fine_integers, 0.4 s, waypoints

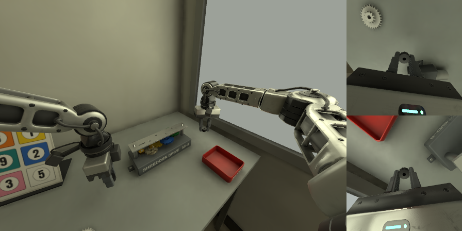R 498 -402 74, 0 0 -100, 43 90 0, 25. L 410 35 76, 0 1 -100, 99 -14 0, 25. Base. Camera 122 -40 414, 79 -39 -47, -44 -90 0
49846,-40231,7429,-6931,-30609,30,2541,41026,3472,7568,-23645,-20641,-97,2535,0,0,0

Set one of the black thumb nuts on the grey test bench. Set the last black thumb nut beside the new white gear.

49216,-42027,2004,-8545,-30190,32,0,39551,5036,1987,-24310,-19717,-38,0,-64,-3,2
